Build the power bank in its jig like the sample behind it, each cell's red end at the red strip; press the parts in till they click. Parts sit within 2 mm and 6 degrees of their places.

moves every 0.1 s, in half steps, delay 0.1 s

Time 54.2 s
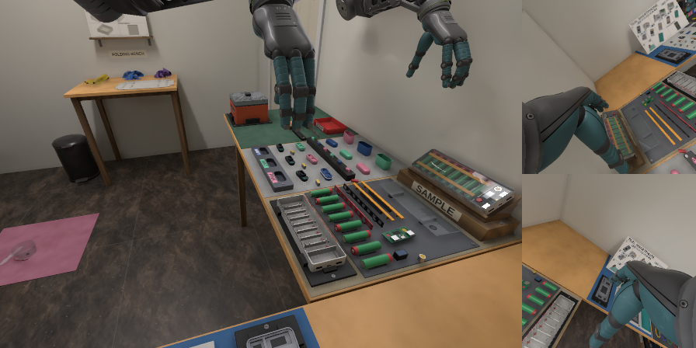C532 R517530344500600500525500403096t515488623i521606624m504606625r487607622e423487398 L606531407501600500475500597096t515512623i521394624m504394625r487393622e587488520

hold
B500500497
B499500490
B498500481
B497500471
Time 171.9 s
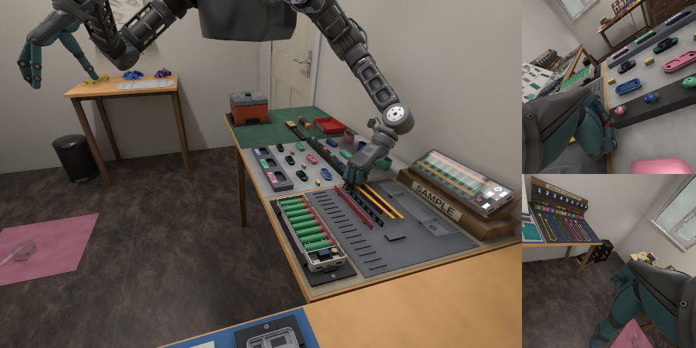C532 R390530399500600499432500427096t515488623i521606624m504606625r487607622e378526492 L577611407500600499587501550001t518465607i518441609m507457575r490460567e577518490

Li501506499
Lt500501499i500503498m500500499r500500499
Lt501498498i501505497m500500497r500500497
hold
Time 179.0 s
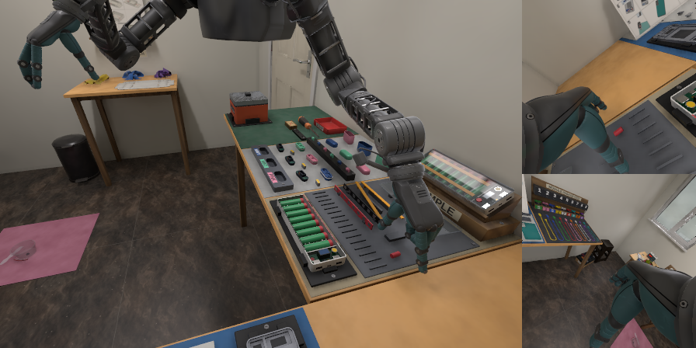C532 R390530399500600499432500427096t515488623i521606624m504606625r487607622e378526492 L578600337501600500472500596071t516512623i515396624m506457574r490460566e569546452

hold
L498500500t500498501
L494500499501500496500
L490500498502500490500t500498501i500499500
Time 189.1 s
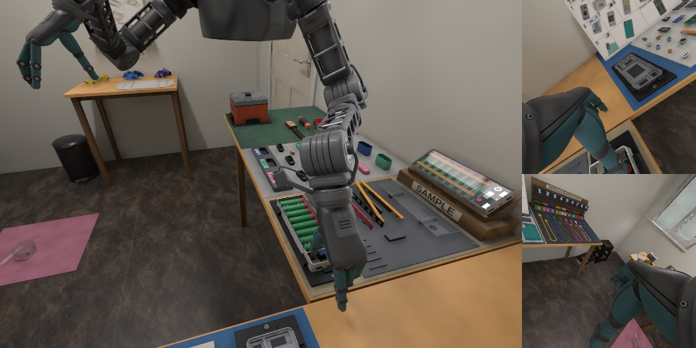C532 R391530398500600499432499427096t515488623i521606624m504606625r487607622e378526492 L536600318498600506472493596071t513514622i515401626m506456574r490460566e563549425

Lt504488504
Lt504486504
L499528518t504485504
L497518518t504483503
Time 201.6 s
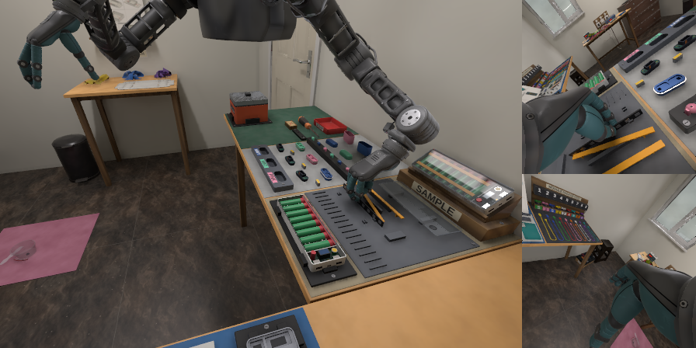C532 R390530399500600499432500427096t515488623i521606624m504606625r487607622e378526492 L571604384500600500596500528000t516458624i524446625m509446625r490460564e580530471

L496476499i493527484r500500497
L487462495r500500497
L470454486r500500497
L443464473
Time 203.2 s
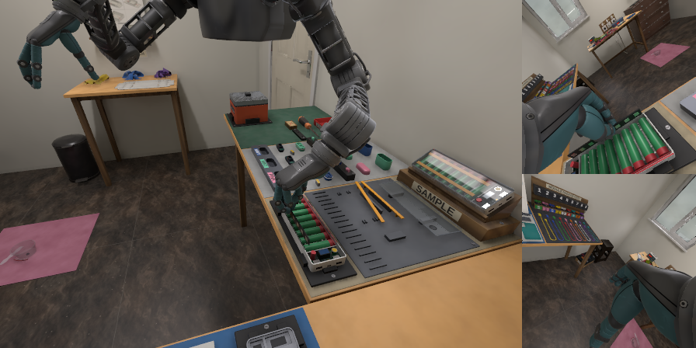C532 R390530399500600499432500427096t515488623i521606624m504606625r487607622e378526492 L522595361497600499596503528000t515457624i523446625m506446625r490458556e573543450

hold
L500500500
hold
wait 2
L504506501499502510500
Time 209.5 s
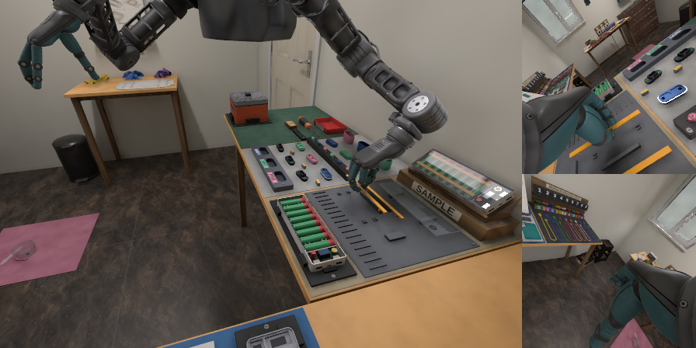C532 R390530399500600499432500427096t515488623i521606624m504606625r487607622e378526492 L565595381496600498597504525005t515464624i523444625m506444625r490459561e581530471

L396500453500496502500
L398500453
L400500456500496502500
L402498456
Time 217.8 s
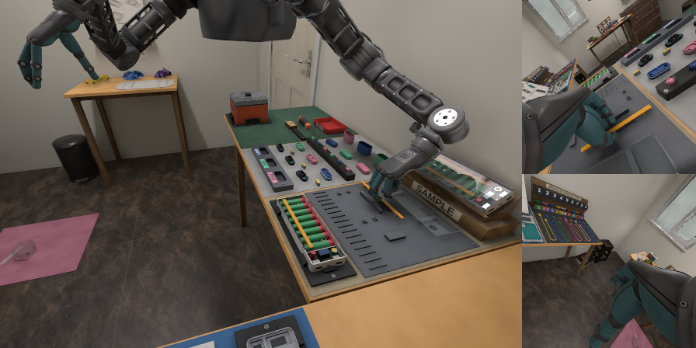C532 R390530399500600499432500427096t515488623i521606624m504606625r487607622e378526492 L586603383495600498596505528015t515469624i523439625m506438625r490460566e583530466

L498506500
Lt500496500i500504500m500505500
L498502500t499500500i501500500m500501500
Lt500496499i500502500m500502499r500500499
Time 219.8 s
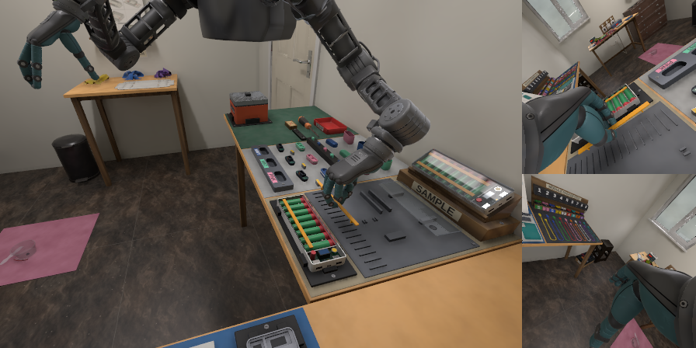C532 R390530399500600499432500427096t515488623i521606624m504606625r487607622e378526492 L546594364496600499596504527005t515464624i524444625m507444625r490459561e579538455

L446506476
L469508486
L487510495
hold
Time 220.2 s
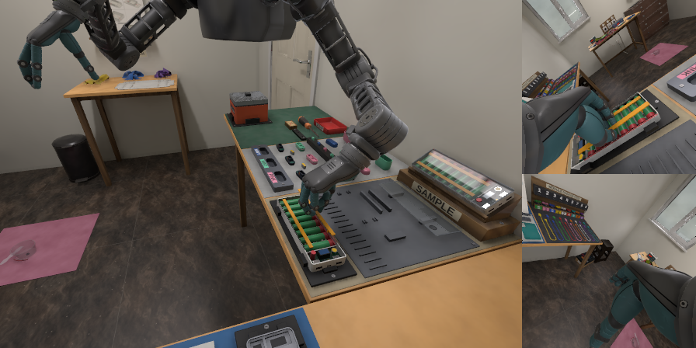C532 R390530399500600499432500427096t515488623i521606624m504606625r487607622e378526492 L536596359496600498596504528005t515464624i524444625m507444625r490459561e577541451

L500502500
hold
hold
hold
L498504501500504498500
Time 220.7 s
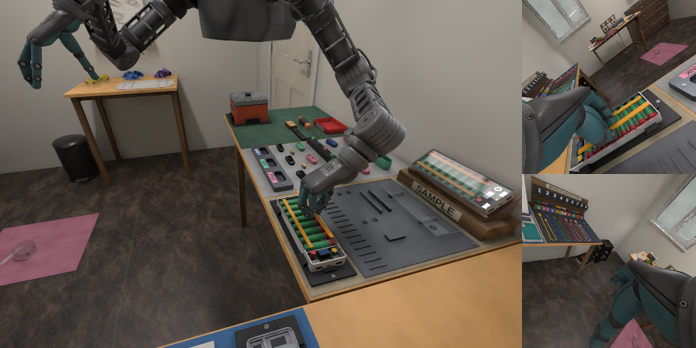C532 R390530399500600499432500427096t515488623i521606624m504606625r487607622e378526492 L536596359496600498596504528005t515464624i524444625m507444625r490459561e577541451

L496510499499508498500
L497510497499506498500
L498508500
L500508500
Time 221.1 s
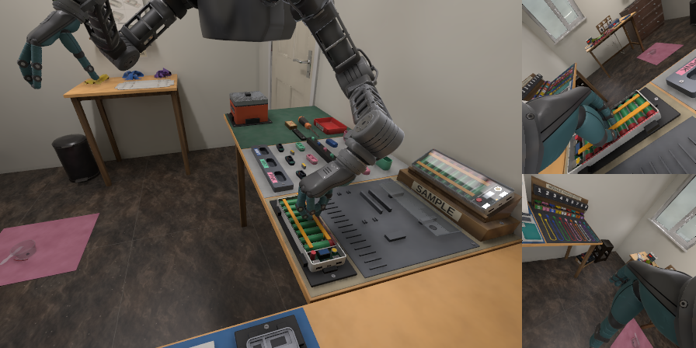C532 R390530399500600499432500427096t515488623i521606624m504606625r487607622e378526492 L535598359497600498597503524005t515464624i524444625m507444625r490459561e577541450

L502506500
L500504500
Lt500497499i500501500m500501500
L500502500t500499500
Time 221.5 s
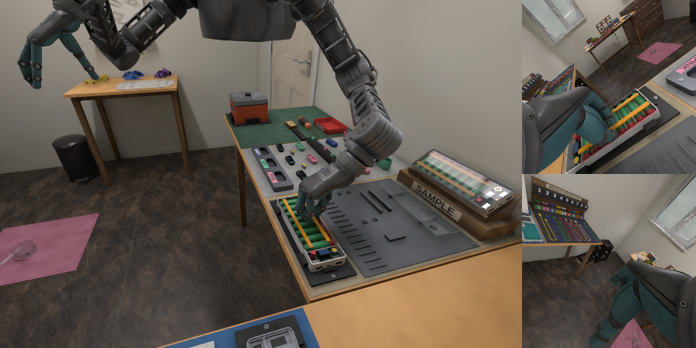C532 R390530399500600499432500427096t515488623i521606624m504606625r487607622e378526492 L535599359497600498597503524005t515464624i524443625m507444625r490459561e577541450

Lt500501500i500499500m500499500
Lt500503500i500497500m500497500
Lt500504500i500497500
hold
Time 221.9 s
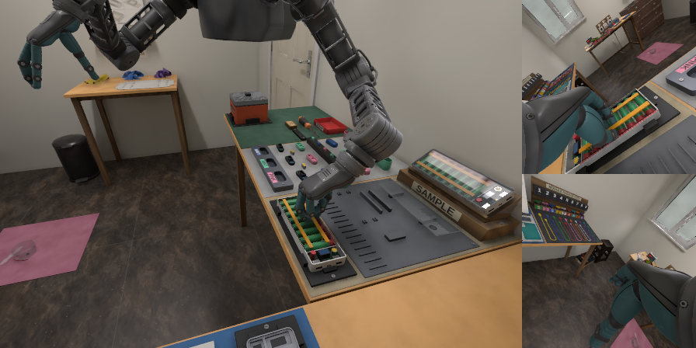C532 R390530399500600499432500427096t515488623i521606624m504606625r487607622e378526492 L535599359497600498597503524009t515465624i524441625m507441626r490459561e577541450

hold
hold
L502500500t500504501
L502496500
L502494500t500505501
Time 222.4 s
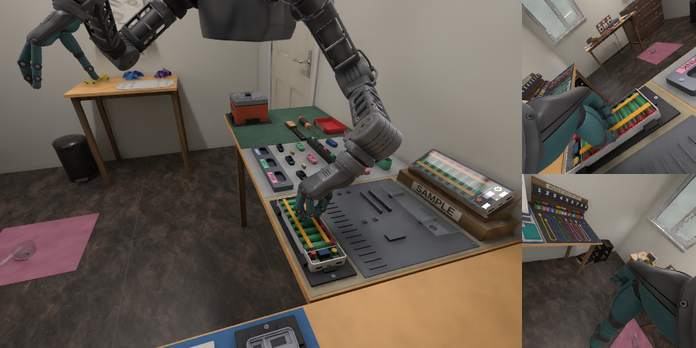C532 R390530399500600499432500427096t515488623i521606624m504606625r487607622e378526492 L535599359497600498597503524011t515466624i524440625m507441626r490459561e577541450

L502494500
hold
L500500500
Lt500499500i500499500m500498500r500500501
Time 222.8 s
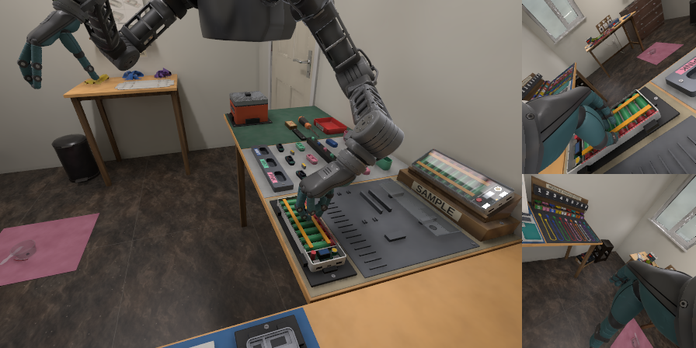C532 R390530399500600499432500427096t515488623i521606624m504606625r487607622e378526492 L535598359497600498597503524014t515470624i524440625m507441626r490459561e577541450

Lt500498500r500501503
L498498500t500497500
L494496499500498498500r500500502
L484496496502496499500t500497500
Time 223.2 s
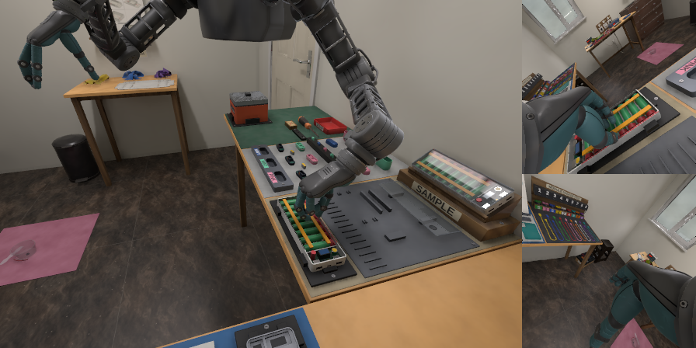C532 R390530399500600499432500427096t515488623i521606624m504606625r487607622e378526492 L535598359498600498597502525014t515468625i524439625m507439626r490460564e577541450

L479496493502496499500t500499500r500500501
L481498493500496498500r500500501
L486502497500496498500t500501500m499500500r500500502
L494506500
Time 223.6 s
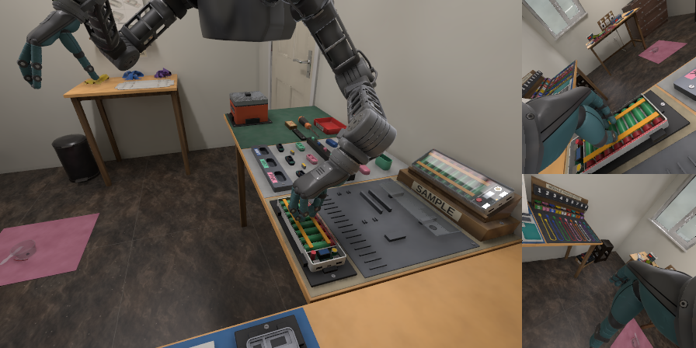C532 R390530399500600499432500427096t515488623i521606624m504606625r487607622e378526492 L531598358499600499596501528013t515467625i524439625m507439626r490460565e576542448

L498510500
L502514500
L501520504t499500500
L500526508
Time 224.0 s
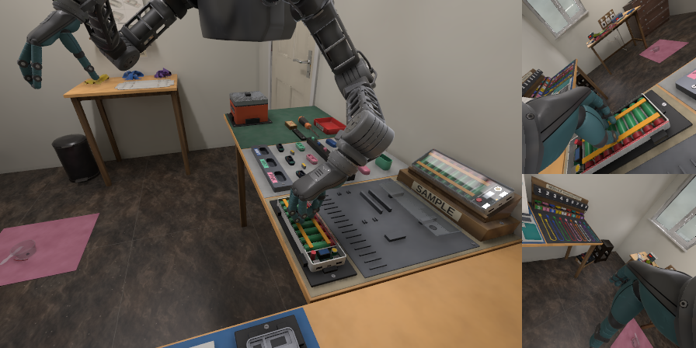C532 R391530399500600499432500427096t515488623i521606624m504606625r487607622e378526492 L531599358500600499596501528012t517467624i524439625m506439626r490460566e576542448

L502532509
L499532510t497502501
Lt495503501
Lt495505502
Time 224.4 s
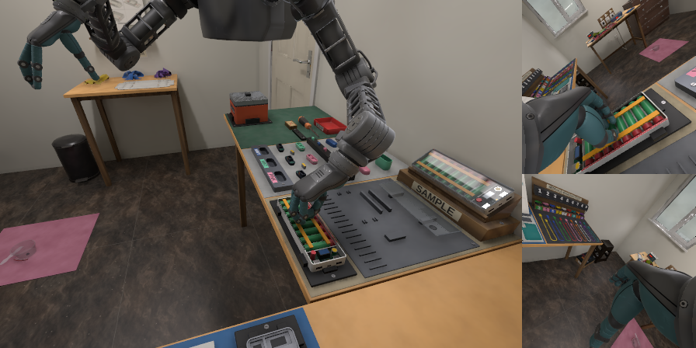C532 R391531398500600499432500427096t515488623i521606624m504606625r487607622e378526492 L532599358500600499596500528011t518465623i524439625m506439626r490460566e576542448

Lt494505502
L498528510t494506502
L501518504
L508504502t494513501i500494500m500494499
L528488505t494528500i500482500m500482500
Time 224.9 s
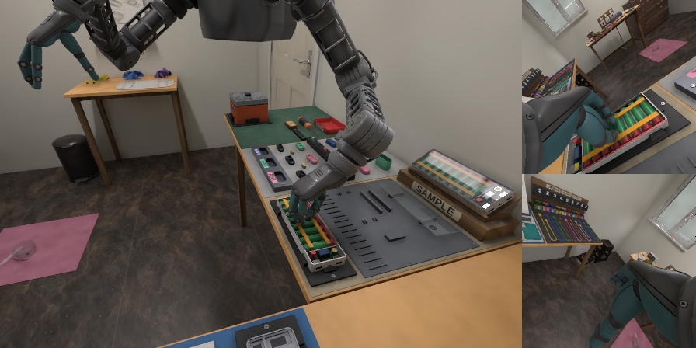C532 R390531399500600499432500427096t515488623i521606624m504606625r487607622e378526492 L532599358500600500596500528011t516465624i524439625m506439626r490460566e576542448

L553476510t495544498i500471500m500471500
L577478515t501530498i499473500m500474500
L592490521500502500500t504511499
L597498525t504498501
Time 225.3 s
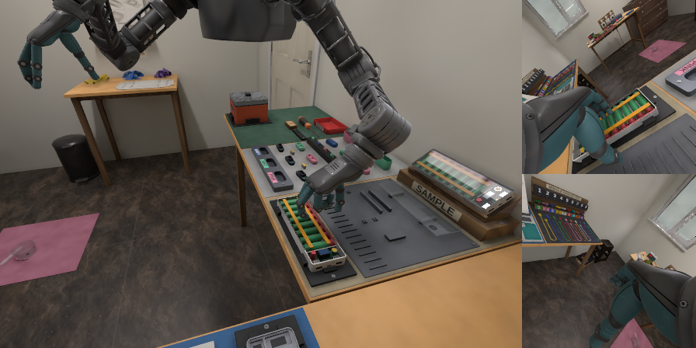C532 R390530399500600499432500427096t515488623i521606624m504606625r487607622e378526492 L544595360499600499596501528082t512505623i524408626m506409626r490460566e581537453

L599500523500502498500m500498500
L599502523500502498500
L597502523
L597500523500502500500
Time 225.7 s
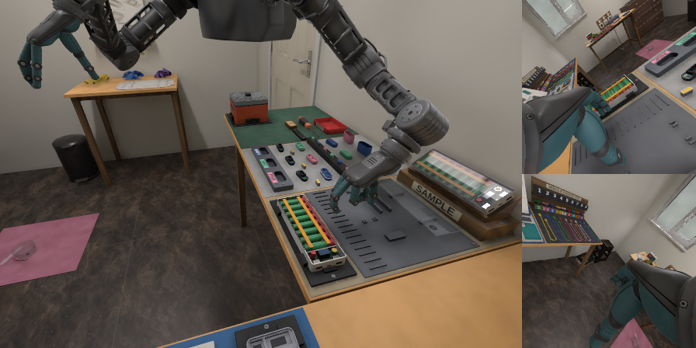C532 R390530399500600499432500427096t515488623i521606624m504606625r487607622e378526492 L565595366500600499596500526081t515502624i523405626m506405625r490460566e585532457

L597500523
L597500523500502498500
L598502521500502498500
L596502520
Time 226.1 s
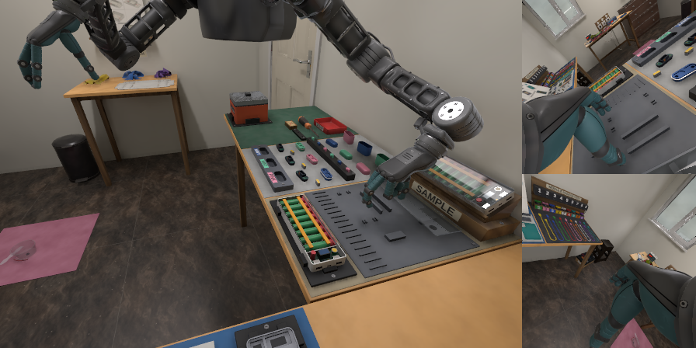C532 R390530399500600499432500427096t515488623i521606624m504606625r487607622e378526492 L586595371500600499597500525081t515502624i523405626m506405625r490460566e588528457

L590504521500502500500
L570510516
L551516511500502498500
L527516507
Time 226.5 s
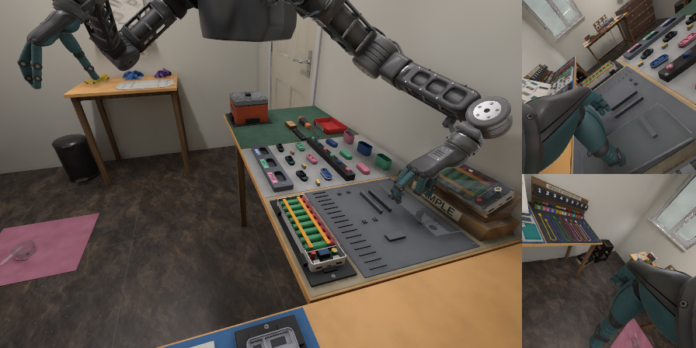C532 R390530399500600499432500427096t515488623i521606624m504606625r487607622e378526492 L603596375499600499597501524081t515502624i523405626m506405625r490460566e591526454

L512512503
L502508500
hold
hold
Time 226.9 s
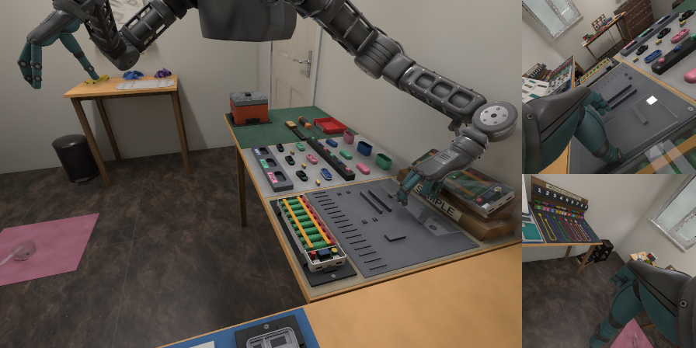C532 R390530399500600499432500427096t515488623i521606624m504606625r487607622e378526492 L606599376500600499597500523081t515502624i523405626m506405625r490460566e591526453

L500500500
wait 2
L502510500
L501520502
L501524502
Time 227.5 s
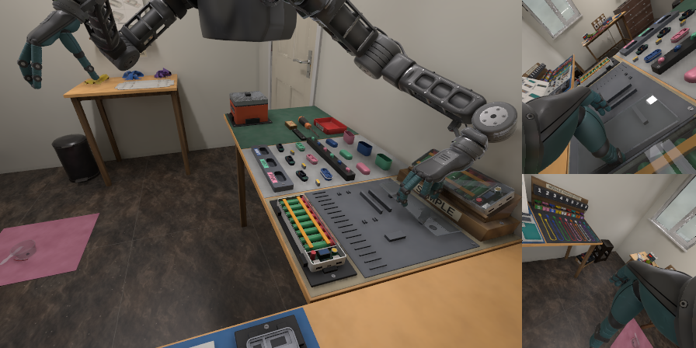C532 R390530399500600499432500427096t515488623i521606624m504606625r487607622e378526492 L606600376500600499597500523081t515502624i523405626m506405625r490460566e590527452

L501520502
L500514500
L500510498t500496500i500504500m500505500
L500506500t500496500
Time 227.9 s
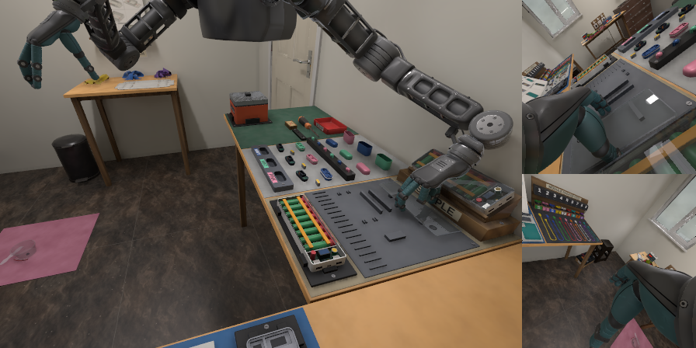C532 R390530399500600499432500427096t515488623i521606624m504606625r487607622e378526492 L606604376500600499597500523081t515501625i523405626m506406625r490460566e590528451

L500504500t500496500i500504500m500505500
Lt500501500i501500500m501500500
Lt500496500i500501500m500502500r500500499
Lr500500497
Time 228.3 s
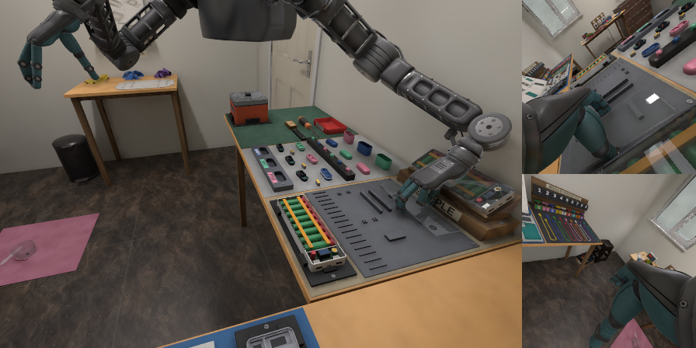C532 R390530399500600499432500427096t515488623i521606624m504606625r487607622e378526492 L606605376500600499597500523074t515499625i524409626m507409625r490460566e589528451

hold
L500498500t500496500i500502500m500504500r500500497
L500488500r500500497
L498476500r500499498
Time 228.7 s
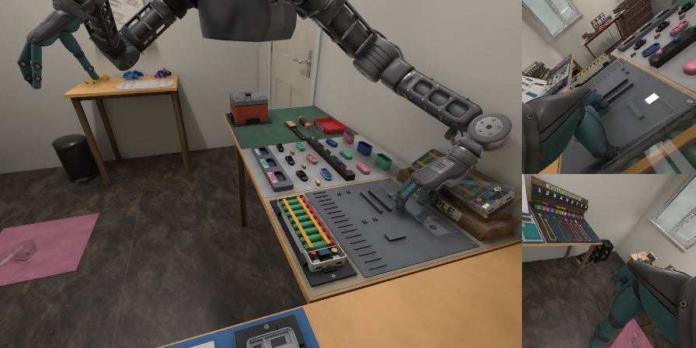C532 R390530399500600499432500427096t515488623i521606624m504606625r487607622e378526492 L606604376500600499597500523073t515497624i523410625m506410626r490459562e590528451

L488460497
L471450493
L440460483
L412478473
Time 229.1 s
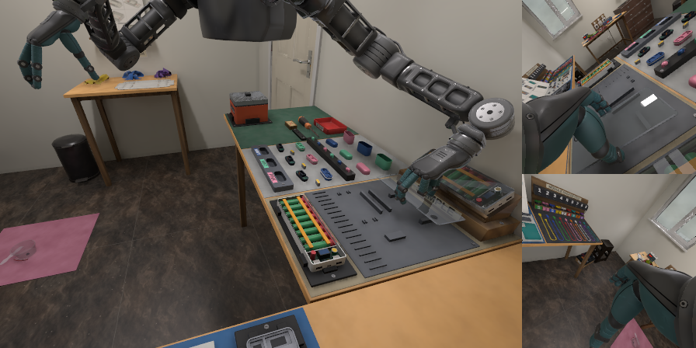C532 R391530399500600499432500427096t515488623i521606624m504606625r487607622e378526492 L600595374501600499597499523072t515498624i523410625m506410626r490459561e590526455

L396492469
L394498471500498502500
L398500472
L398502470500498500500
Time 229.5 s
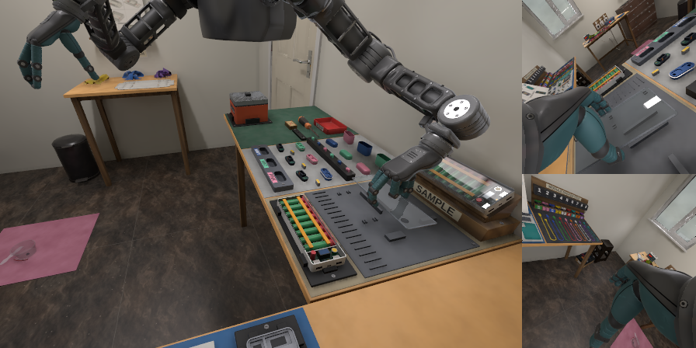C532 R390530399500600499432500427096t515488623i521606624m504606625r487607622e378526492 L578594368500600500597500524072t515498624i523410625m506410626r490459561e586530456

L396500469500498500500
L396498469500498502500
L398500470500498502500
L398500470500498502500
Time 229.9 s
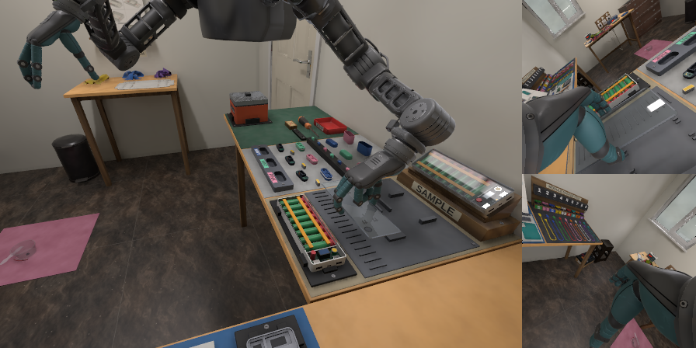C532 R390530399500600499432500427096t515488623i521606624m504606625r487607622e378526492 L556594361501600500597500526072t515498624i523410625m506410626r490459561e583535452

L400500470500498502500
L408502472
L425508479500498500500
L444512486
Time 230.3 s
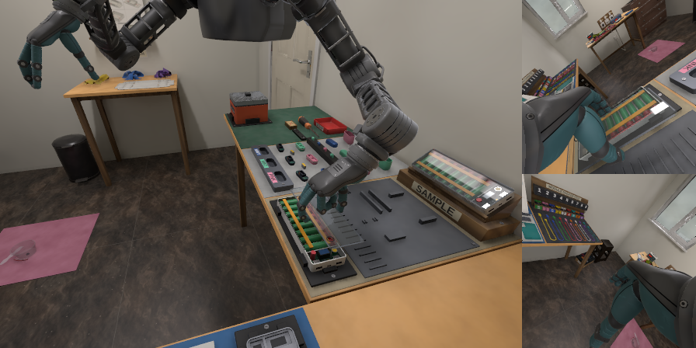C532 R390530399500600499432500427096t515488623i521606624m504606625r487607622e378526492 L536595355500600500596500527072t515498624i523410625m506410626r490459561e579540445

L469514492t499495500
L489512495
L498508500
L500502500
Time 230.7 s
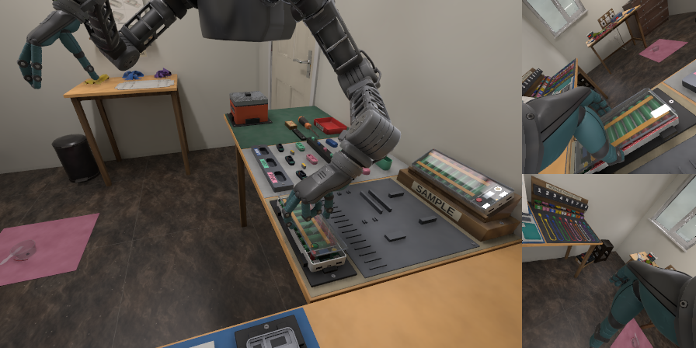C532 R390530399500600499432500427096t515488623i521606624m504606625r487607622e378526492 L532597354500600500596500527072t514497624i523410625m506410626r490459561e577541444

hold
hold
hold
L500508500506500501500
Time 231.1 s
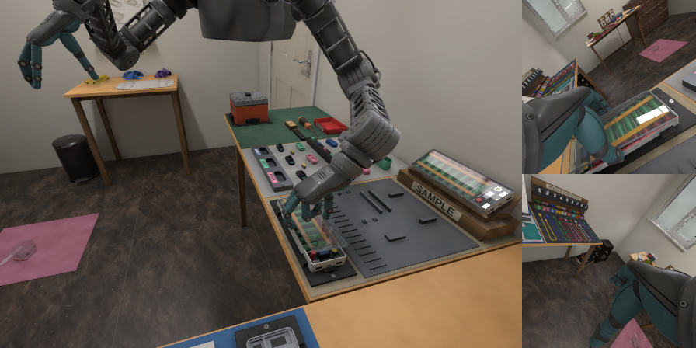C532 R390530399500600499432500427096t515488623i521606624m504606625r487607622e378526492 L532597354500600500596500527071t514497624i523409625m506411626r490459561e577541444

L500516498512498501500
L500516498
L500510498t500497500m500501499
L501508502t500499500i500501500m500501500
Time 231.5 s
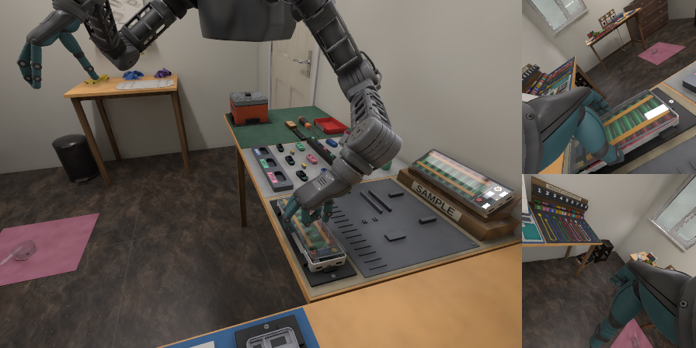C532 R390530399500600499432500427096t515488623i521606624m504606625r487607622e378526492 L532600353500600505596499528072t514497624i524409625m506410625r490459561e577542441

Lt500501500i500499500m500499500
L501498502t500503500i500496500m500498501
L502492500t500505500i500494500m500496500
L500492500i500497500
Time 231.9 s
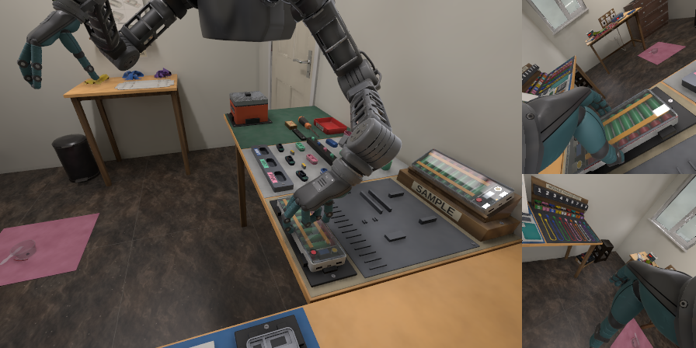C532 R390530399500600499432500427096t515488623i521606624m504606625r487607622e378526492 L532599354500600505596499528079t514500624i524405625m506407626r490459561e577542441

Lm500497500
Lt501500500r500501503
Lr500501504
L500498500
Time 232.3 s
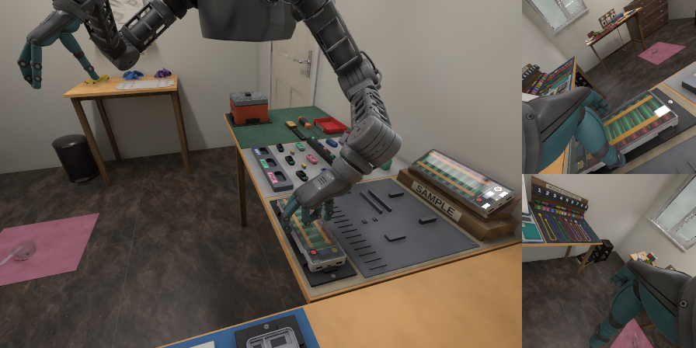C532 R390530399500600499432500427096t515488623i521606624m504606625r487607622e378526492 L532599354500600505596499528083t515502624i524405625m506405626r490460564e577542441

L500490500r500500502
L500484500t500492501i500506500m500505500
L500488500494502500500t500487501i500512500m500511500r500500501
L500496502487502501500t500488500i500511500m500511499
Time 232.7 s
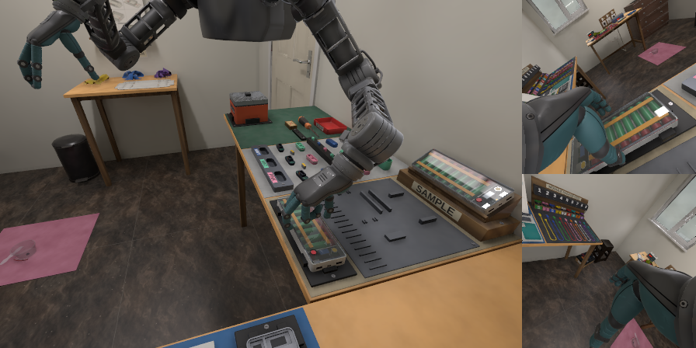C532 R390530399500600499432500427096t515488623i521606624m504606625r487607622e378526492 L532597354500600503596499528070t515495625i524411626m506410626r490460566e578541442

L501500502t500494500i500502500m500502499
Lt502475496i499511499m500511498r500500498
Lt500494500i500504500m500504500r499500500
Lt501479496i499513499m500514498r500500498
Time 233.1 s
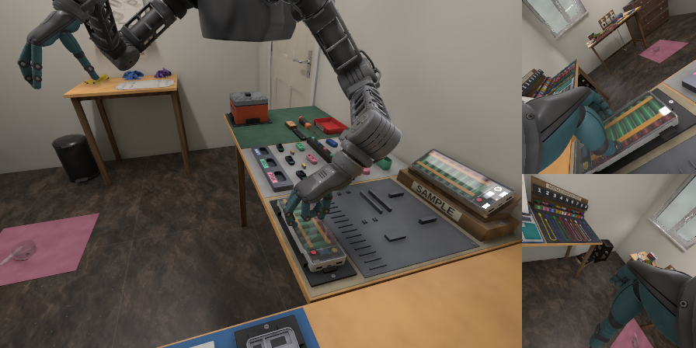C532 R390530399500600499432500427096t515488623i521606624m504606625r487607622e378526492 L532597354499600499596501527040t516476623i523422625m506421624r490460565e577541444

L500506502t499513501i501496500m500497501r500500501
L500510502
L500516502
L500518502
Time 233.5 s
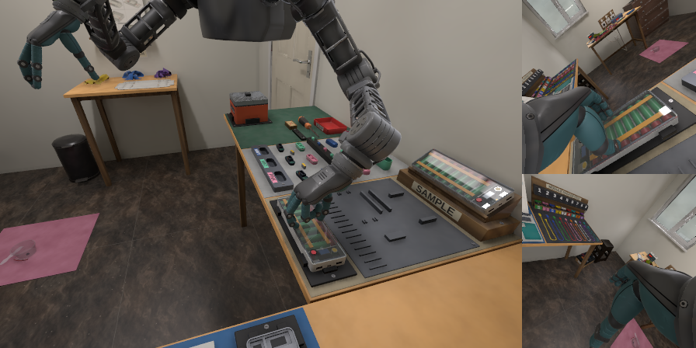C532 R390530399500600499432500427096t515488623i521606624m504606625r487607622e378526492 L532598354499600499596501527050t516484624i524419625m506419625r490460566e577541444

L502526507t499506500
L504532509t498506500
L506532510t498507501m500498501
hold
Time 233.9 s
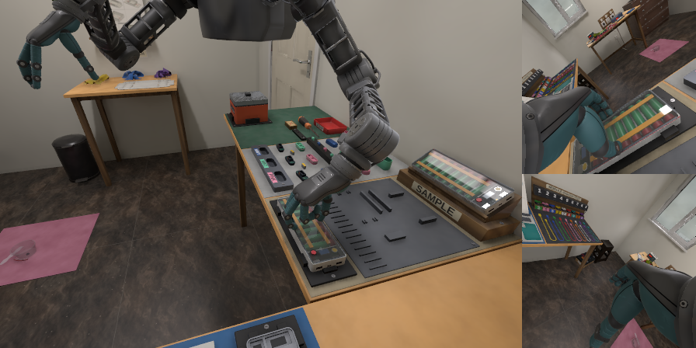C532 R390530398500600499432499427096t515488623i521606624m504606625r487607622e378526492 L531598353500600499596500527052t517485623i524418625m507419624r490460566e577541444

Lt497508501m499498501
Lt497509501
L506530510t496510501
L504518507m499497502
L501500504t496516501i500495500m499492502
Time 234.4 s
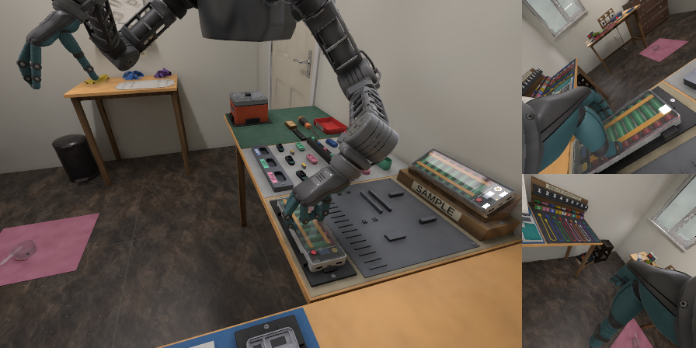C532 R390530399500600499432500427096t515488623i521606624m504606625r487607622e378526492 L531598353501600499596500527052t516485624i524418625m506419625r490460566e577541444

L494468500t496530497i500483500m499477501
L480436497500498502500t499523497m499474499
L461416490500486502500t502506500m500489499
L448414487500472500500t502495502m501501500
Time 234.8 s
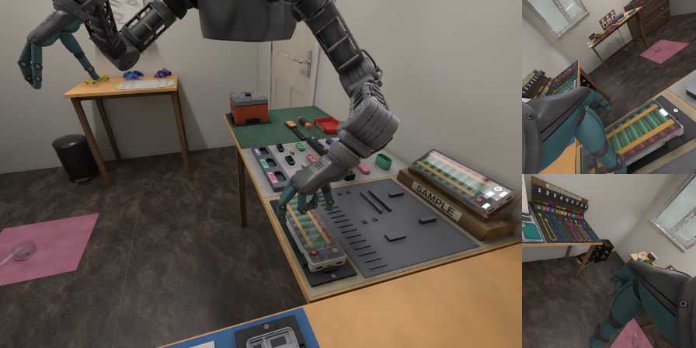C532 R390530399500600499432500427096t515488623i521606624m504606625r487607622e378526492 L527587353500600499595500531096t513513623i524402625m505395625r490460566e578541443

L444430486500462500500t502493502m501505500e476516496
L448450485500460502500
L460468488500472502500
L475482492500486500500
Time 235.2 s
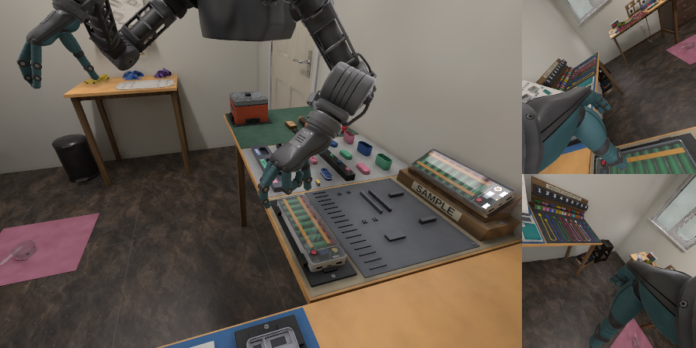C532 R390530399500600499432500427096t515488623i521606624m504606625r487607622e378526492 L517575350500600499584501555090t515506625i524401625m506400625r490460566e573544442

L489492495
L496498499
hold
hold
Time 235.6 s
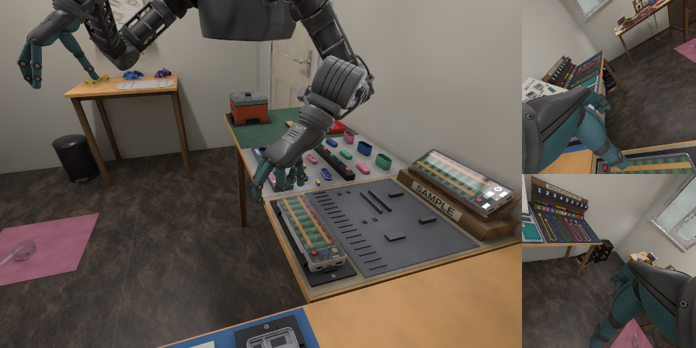C532 R390530399500600499432500427096t515488623i521606624m504606625r487607622e378526492 L515574349500600499583500556090t515505625i524401625m506400625r490460566e573544441

hold
hold
hold
hold
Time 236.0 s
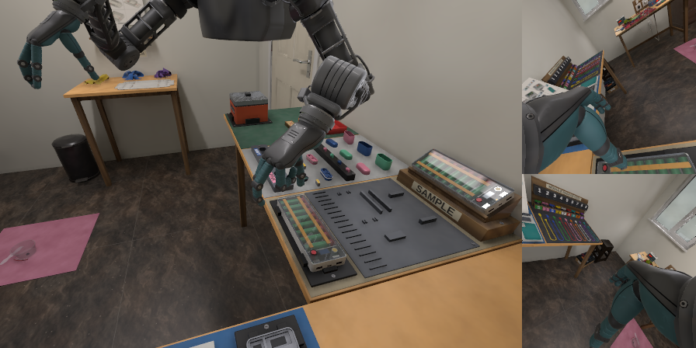C532 R390530399500600499432500427096t515488623i521606624m504606625r487607622e378526492 L515574349500600499583500556090t515505625i524401625m506400625r490460566e573544441

hold
hold
hold
